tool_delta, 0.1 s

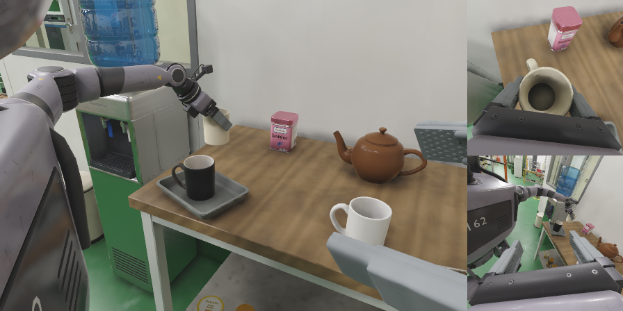R 102 113 173, -55 27 79, 68 -41 61, 94. L -48 354 954, 56 75 35, 54 0 -84, 83. Camera 488, 0 44 90, 100 1 0

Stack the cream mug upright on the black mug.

R500500500 L504517472510500487485
